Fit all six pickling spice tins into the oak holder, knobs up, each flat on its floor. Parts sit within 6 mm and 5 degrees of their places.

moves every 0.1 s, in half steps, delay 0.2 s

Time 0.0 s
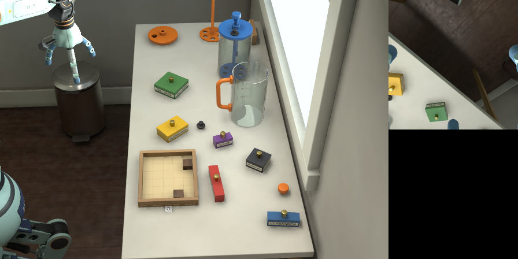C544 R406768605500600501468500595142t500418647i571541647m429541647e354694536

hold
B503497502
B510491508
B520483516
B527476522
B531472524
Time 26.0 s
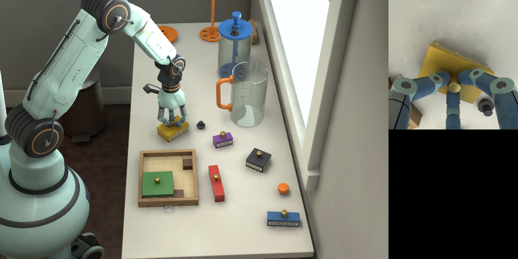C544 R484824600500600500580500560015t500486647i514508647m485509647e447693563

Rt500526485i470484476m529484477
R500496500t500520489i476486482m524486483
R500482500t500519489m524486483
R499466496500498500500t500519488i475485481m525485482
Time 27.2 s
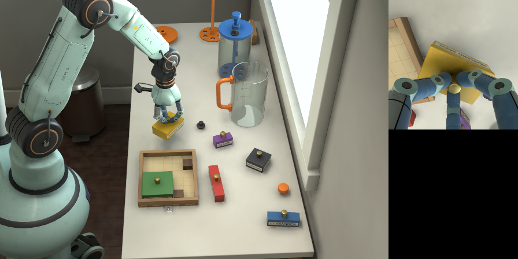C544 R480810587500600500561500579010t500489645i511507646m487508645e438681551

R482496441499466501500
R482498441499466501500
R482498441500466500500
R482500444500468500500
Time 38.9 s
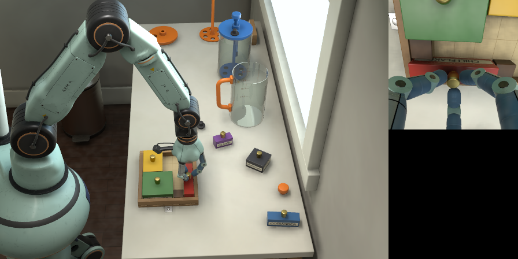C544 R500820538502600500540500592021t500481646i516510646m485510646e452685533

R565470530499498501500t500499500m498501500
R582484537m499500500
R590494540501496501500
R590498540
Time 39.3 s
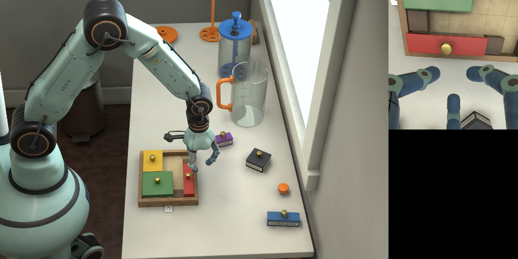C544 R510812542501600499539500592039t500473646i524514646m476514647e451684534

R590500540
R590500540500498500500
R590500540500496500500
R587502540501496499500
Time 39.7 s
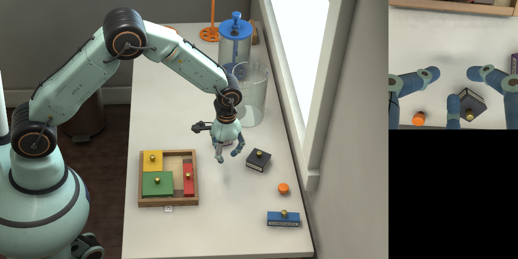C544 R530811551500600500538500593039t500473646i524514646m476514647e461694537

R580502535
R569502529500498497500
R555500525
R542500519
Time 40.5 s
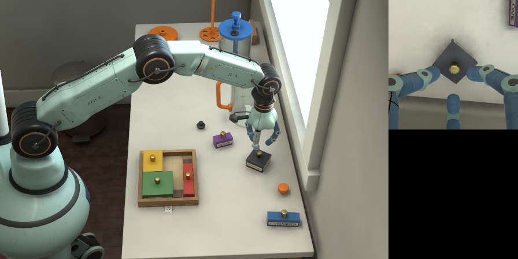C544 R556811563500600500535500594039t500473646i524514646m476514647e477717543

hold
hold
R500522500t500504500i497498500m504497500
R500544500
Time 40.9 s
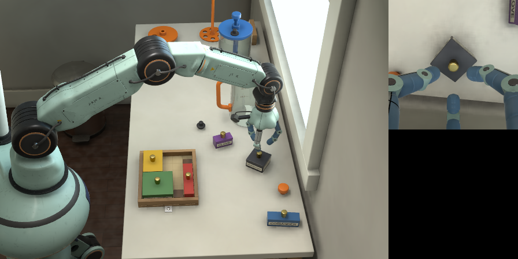C544 R556811563500600500534500594039t500473646i524514646m476514647e478718543

R499550501501498501500t500504500i497498500m504497500
R499544501t500504500i497498500m504498500
R499534499t500504500i497498500m504498500
R500524500t500504500i497498500m504498500
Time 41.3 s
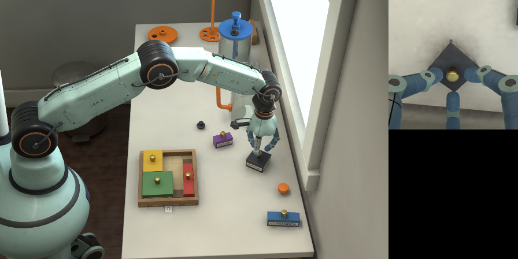C544 R556820563499600500533500594031t500477646i521512646m480511647e479722544

R500514500t500504500i497498500m504498500
R500504500t500504500i497498500m504498500
Rt500504500i496498500m504498500
Rt500504500i496498500m505497500
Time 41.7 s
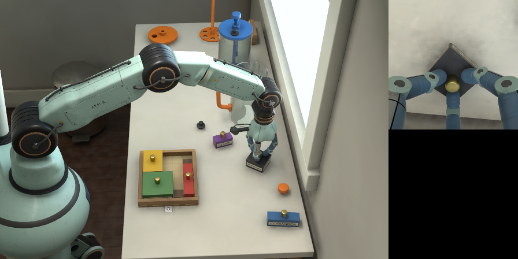C544 R556824563500600500533500594021t500482646i517510646m484509647e480725544

Rt500499500i496498500m501500499
Ri496498500m500500499
Rt500501500i501500500m502498499
Rt500512495i488493493m515491492
Rt500515493i484491490m519489489
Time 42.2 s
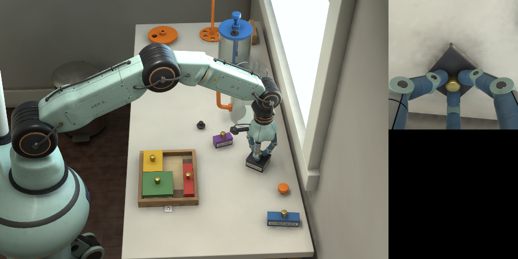C544 R556824563500600500533500594016t500483647i513508647m486508647e480725544

Rt500508496i490495494m511493493
R500498500t500496499i502502499m498501498
R500496500t500488500i511506500m489506500
R500494500t500487501i512507501m487507501
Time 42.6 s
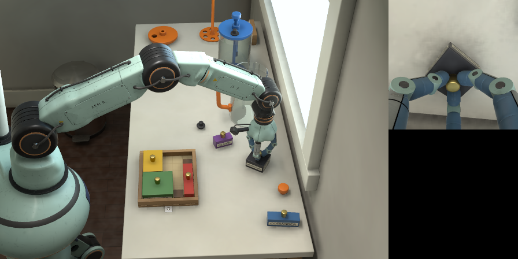C544 R556824563500600500533500594012t500485646i512507646m489507646e480725544

R500486500
R500476500t500497501i504503501m495502501
R500462500
R500454500
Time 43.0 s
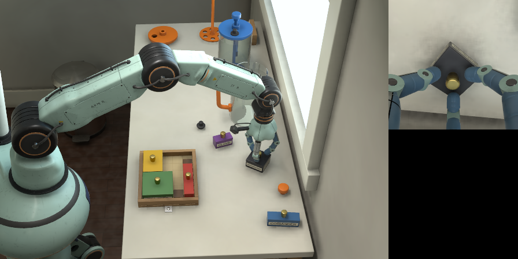C544 R556823563500600500533500594037t500473647i523513646m477513646e480724544

R500458500
R500468500
R500482500500502500500
R500490500
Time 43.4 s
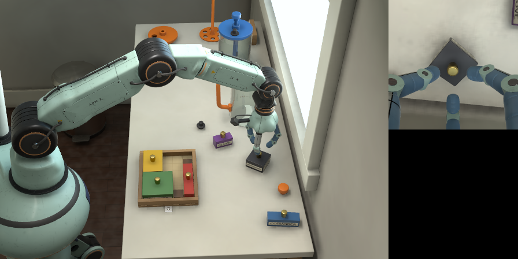C544 R556814563500600500533500594040t500472647i524514647m476514647e478720543

hold
hold
hold
R500522500500498500500t500506500i496497500m505498500
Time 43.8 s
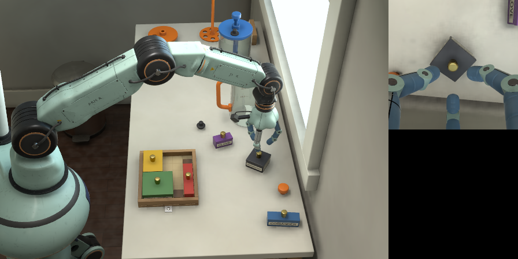C544 R556811563500600500534500594040t500472647i524514647m476514647e478718543

R500544500500496500500
R500552500500496500500t500507500i496497500m505497500
R500544500t500506500i496497500m505497500
R499534499t500506500i496498500m505497500
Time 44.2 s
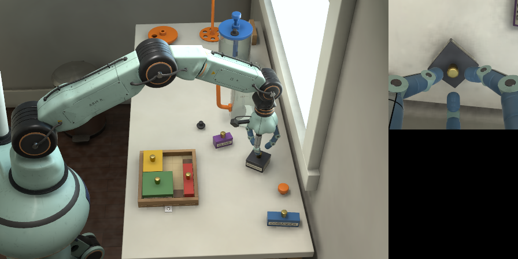C544 R556817563500600500532500595031t500478647i521512647m479512647e479721543

R500524500t500506500i495498500m505497500
R500514500t500506500i495498500m505497500
Rt500502500i495497500m505497500
Rt500500499i495497500m505497499
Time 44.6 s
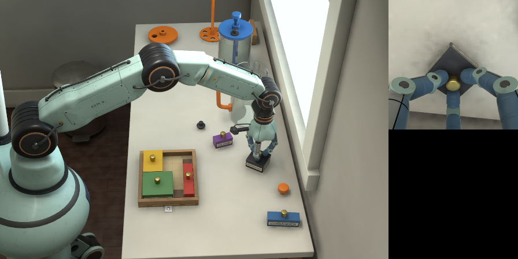C544 R556824563500600500532500595018t500485647i516510647m485509647e480724544

Rt500507497i494496497m508496496
Rt500519490i481489487m521488486
Rt500528483i470483475m531482474
Rt500527482i469482474m532481473
Rt500520488i475486482m525485481
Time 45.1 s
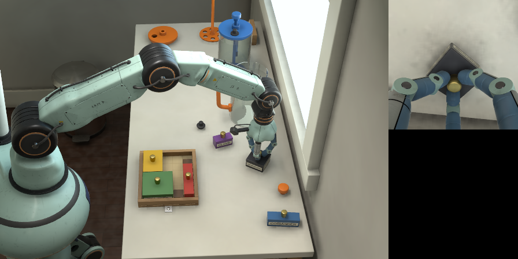C544 R556824563500600500532500595012t500487647i513508647m488507647e480725544

R500496500
R499482499
R493466498500502500500
R475452496500510500500
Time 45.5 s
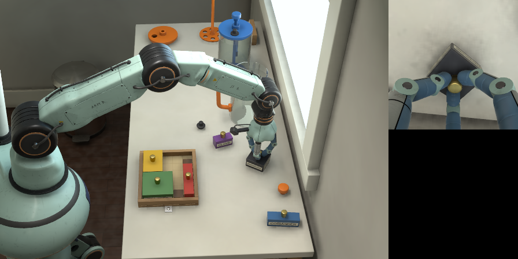C544 R556824563500600500532500595011t500489646i513507646m488507646e480725544

R455446495500520500500t500521488i474485481m527484480
R435454491500528500500t500524485i471484477m530483476
R424466488499532501500t500526483i468482474m532481473
R420476489499534501500t500527482i467482472m534480471
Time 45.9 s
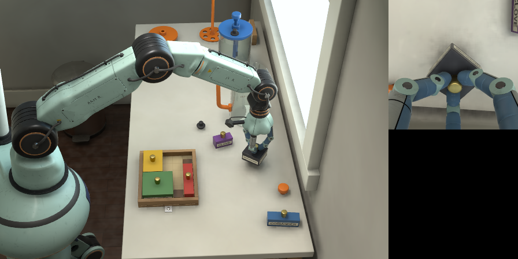C544 R551815562500600500539499592011t500489646i513507646m488507646e475714543

R419484487499534501500
R419490487499534501500
R419492487500534500500
R418494490501534501500
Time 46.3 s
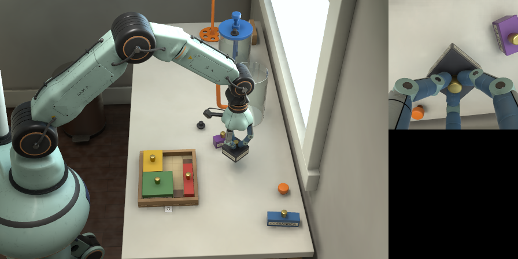C544 R534810560501600500561500580010t500489646i513507646m488507646e464698542

R417496489500534503500
R419498487499534501500
R421498488499534501500
R421498488501534501500
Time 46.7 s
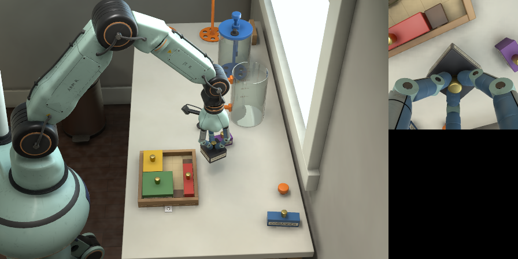C544 R516809557501600500579499561010t500489646i513507646m488507646e454688540

R420500489501534501500
R425500489499530501500
R438502491499526501500
R452506492500520500500
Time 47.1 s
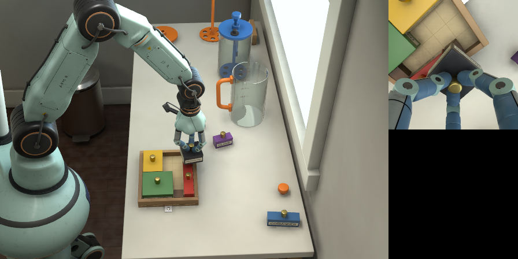C544 R499809555501600500592499539010t500489646i513507646m488507646e444680538

R462510494501516501500
R476512497500510503500
R489512499
R497506500500502500500
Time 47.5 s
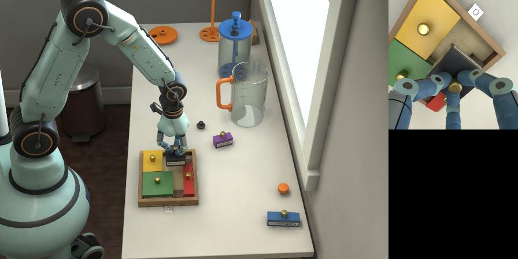C544 R488810553501600500597499524010t500489646i513507646m488507646e439677537

R499502499
hold
hold
hold
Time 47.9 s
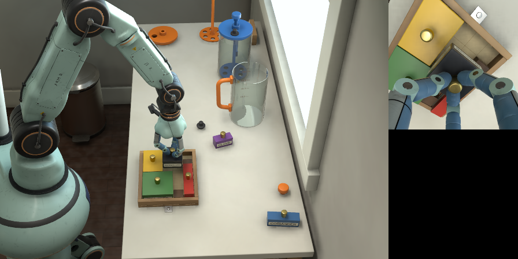C544 R486812553500600500598500521010t500489646i513507646m488507646e439678538

R501504501500498500500
R500508503
R499510501
R500510500
R500510500
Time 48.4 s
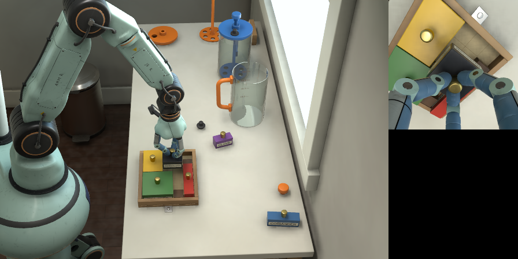C544 R486813553500600500598500522010t500489646i513507646m488507646e440678538

R500510500
R500510500
R500510500
R500510500
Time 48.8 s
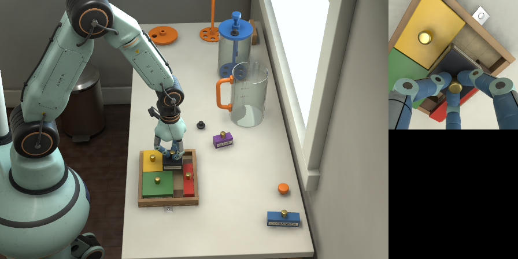C544 R486815553500600500598500522010t500489646i513507646m488507646e442679539

R500512500
R500512500
R500510500t500526483i466482471m534480470
R500510500
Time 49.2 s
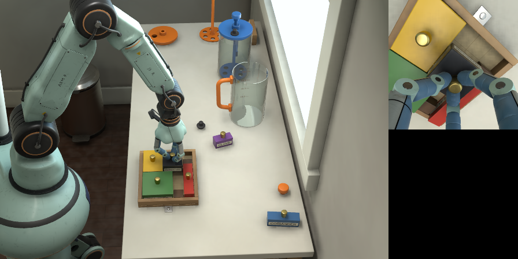C544 R486817553500600500598500522010t500489646i513507646m488507646e444680539

R500510500
R500512500
R500512500
R500510500
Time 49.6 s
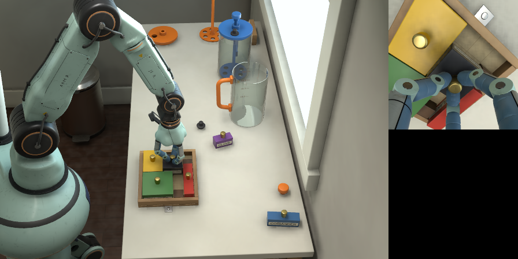C544 R486820553500600500598500522010t500489646i513508646m488507646e446682540

R500510500
R500510500
hold
R500500500
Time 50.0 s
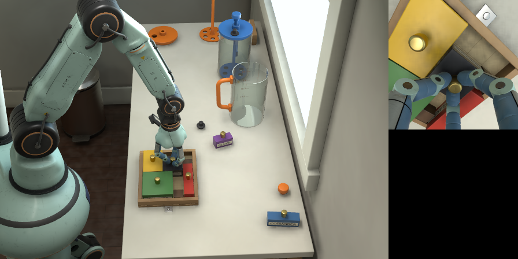C544 R486822553500600500598500522010t500489646i513508646m488507646e447683541

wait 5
Rt500525484i468483473m533482471
Rt500513494i483491490m518490489
R500498500t500499500i500500501m500500501
Rt500498500i502501500m498501500
R500494500t500496499i503502499m497502499
R500480500t500488499i509506499m491505499
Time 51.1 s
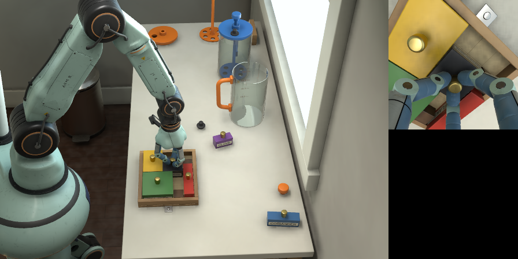C544 R486823553500600500598500522012t500488647i513508647m487507647e448683541

R506462497t500485500i512507500m489507499
R525456486t500490500i507504500m492505500
R550456471500502500500t500496501i503501501
R576470456500504500500
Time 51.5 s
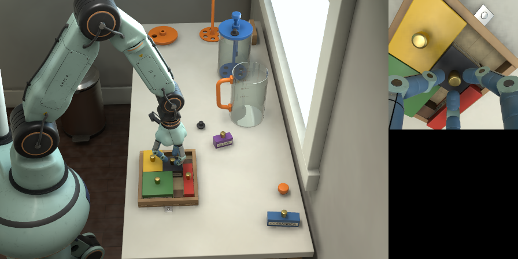C544 R487818553500600500598500522032t500476646i521513646m479512646e445681539

R591484445500506500500
R596494443499506501500
R598498441499504501500
R598500441499504499500
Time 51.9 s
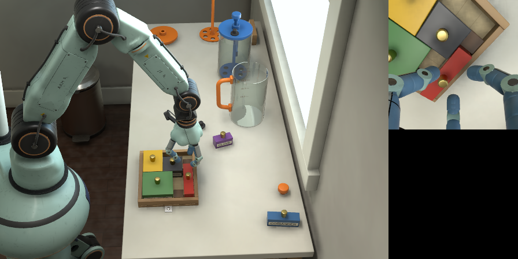C544 R501812544500600500598500519040t500472647i524514647m476514646e447682535

R596500443500504497500
R596500443499506499500
R598502441499506499500
R598502444499504499500
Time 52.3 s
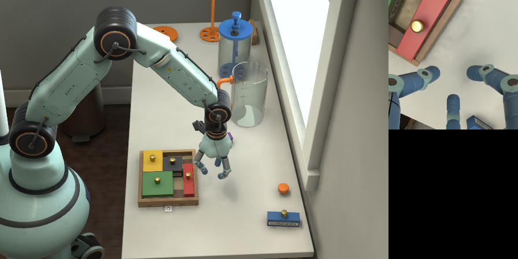C544 R522811532500600500599500516040t500472647i524514647m476514646e459690529

R598502444499504499500
R595502444499506499500
R593502442
R588500448500504497500
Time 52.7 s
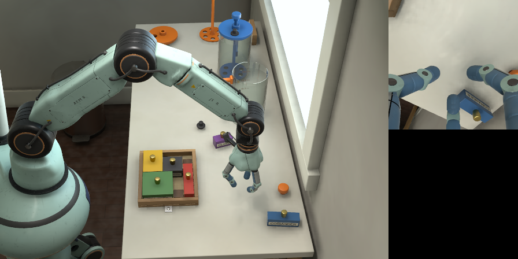C544 R543811519499600500599501512040t500472647i524514647m476514646e471702523

R577500454500504497500
R560500465
R545502473499502499500
R531500483
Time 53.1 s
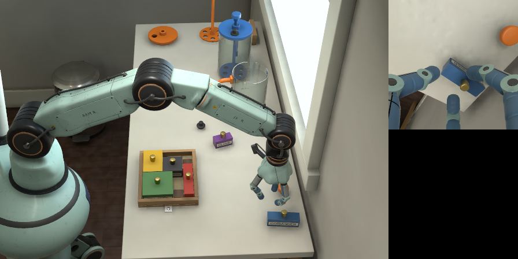C544 R562811508499600500600501509040t500472647i524514647m476514646e481719516

R519500491
R509500495
hold
R500500500501502499500
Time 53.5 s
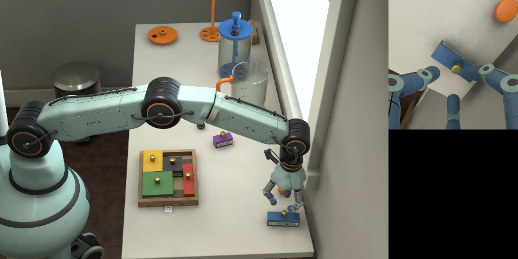C544 R569811503499600499600501508040t500472647i524514647m476514646e485730513

hold
R500500500500500500500
hold
R500504500t500506500i495497500m503498501
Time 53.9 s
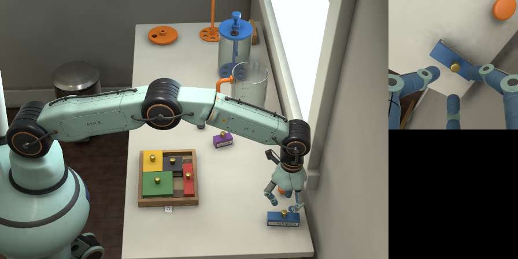C544 R569811503500600500600500508040t500472647i524514647m476514646e485730513

R503524500
R506544500t500506499i495497499m504498500
R506548500500498500500t500506500i495497500m505497500
R504542502t500505500i495497500m505497500
R501534501t500505500m505497500
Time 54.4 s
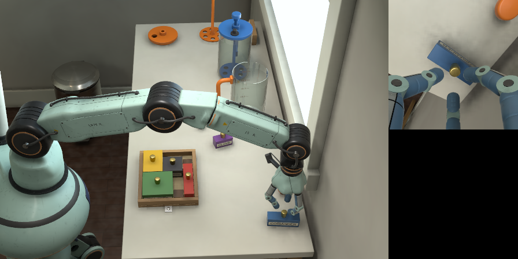C544 R570816503500600500600500508030t500478647i520511647m478513647e486733513

R500524500t500505500i495497500m505497500
R500512500t500505500i495497500m505497500
Rt500499500i495497500m505497500
Rt500501499i498499499m502499499
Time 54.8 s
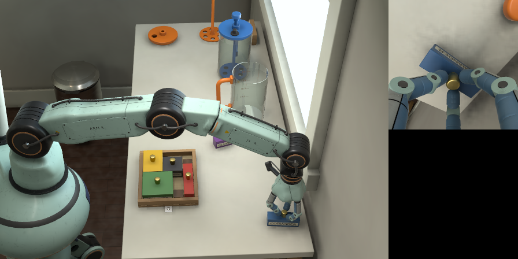C544 R570823503500600500600500509018t500484647i515508647m484509647e487738513

Rt500512494i485492491m515492491
Rt500523487i473485479m527485480
Rt500529481i465480469m534480470
Rt500527482i466481470m534481471
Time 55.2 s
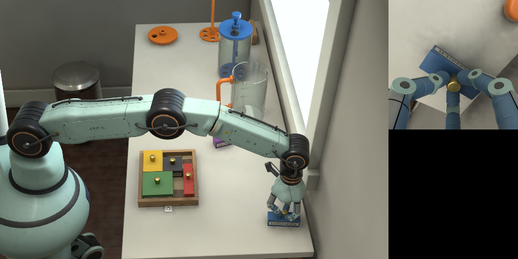C544 R570824503500600500600500509012t500487646i512507647m487507647e487738513

hold
R500496500t500523486i469483475m531483476
R499482501t500518490i475486482m525486483
R494464505m525486482
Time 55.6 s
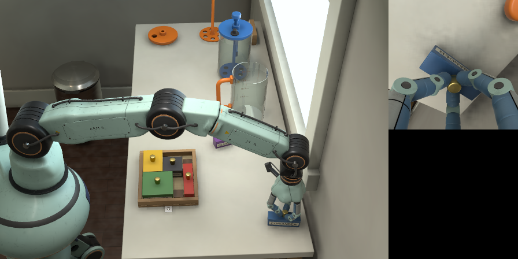C544 R570824503500600500600500509010t500488645i512507646m487507646e487738513

R479450519
R460446533500498500500t500520488i473485480m527486481
R442452552t500523486i470484476m530484477
R430464566500498500500t500525483i467482472m533482473
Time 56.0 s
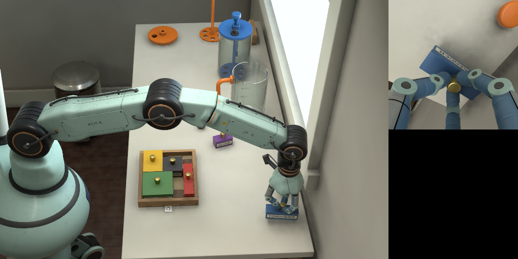C544 R567816506500600500600500509011t500488646i512507646m487507646e486731514

R424474574500496500500t500527483i466481471m534482472
R424484574500496503500
R424492574500496503500t500526483
R424496577
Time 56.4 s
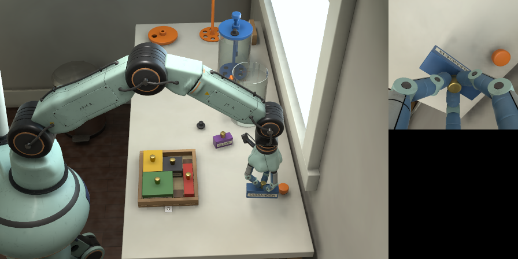C544 R552809520501600500599499511010t500489645i512507646m487507646e476709522

R424496577501498501500
R423498575501496501500
R420498572
R419498571501496501500
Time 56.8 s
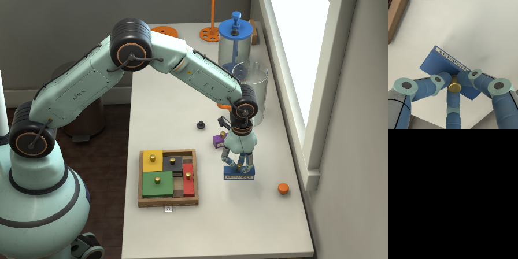C544 R536808537501600500599499513010t500489645i512507646m487508646e466697530

R417498567
R413500562
R411500556499496501500
R410498552i465482471
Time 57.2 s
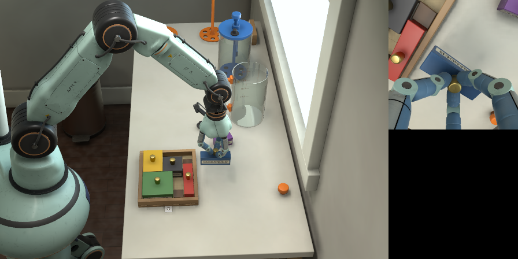C544 R518808552501600500599499516010t500489645i512507646m487508646e456689537

R414500542501498501500
R422502533501498501500
R439506522501498501500
R455510516501498501500
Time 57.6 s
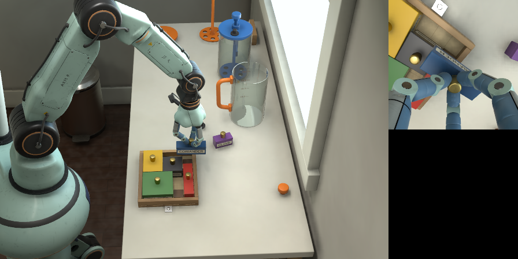C544 R499809562501600499598499518010t500489645i512507646m487508646e445682541

R473514509
R487512504
hold
R499502501m535482471
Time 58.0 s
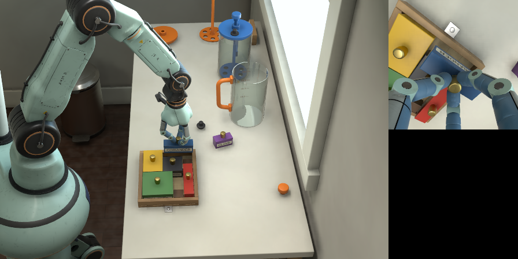C544 R490811565500600500598500519010t500489645i512507646m487508646e441680543

R500500500
hold
hold
R499502501500500497500
R497506503
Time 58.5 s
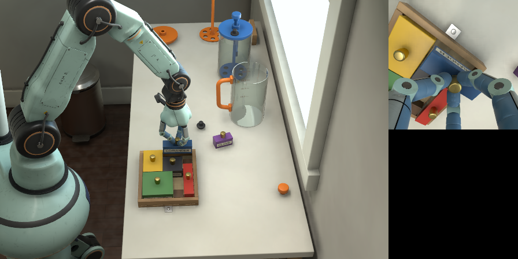C544 R490812565500600500598500519010t500489645i512507646m487508646e442680543

R497508500500498497500
R499510499
R500510500
R500512500
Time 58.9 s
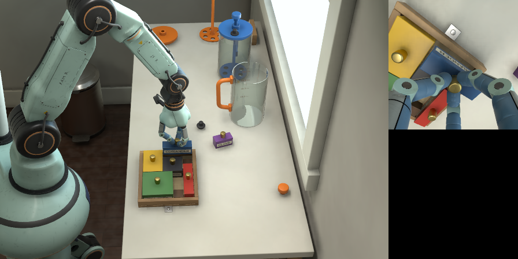C544 R490813566502600500598498520010t500489645i512507646m487508646e442680543

R500512500
R500512500
R500510500
R500510500
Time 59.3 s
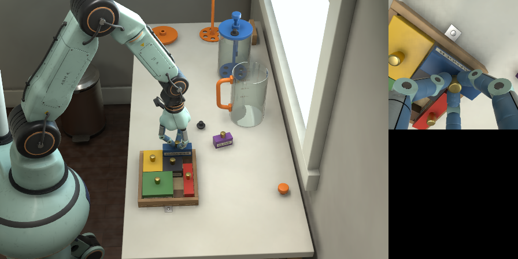C544 R490816566502600500598498520010t500489645i512507646m487508646e443682544

R499510499i465483471m535483472
R499512499
R500512500
R501510501
